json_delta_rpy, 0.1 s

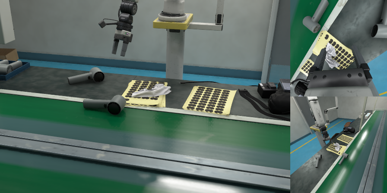R 422 -171 180, 34 -15 -93, -68 -72 -13, 68. Camera 1724 276 586, -89 -23 -41, -25 97 0

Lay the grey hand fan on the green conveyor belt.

{"arm": {"position": {"x": -4.3, "y": -23.5, "z": -5.4}, "rotation": {"roll": -1.0, "pitch": -0.8, "yaw": -1.5}}}
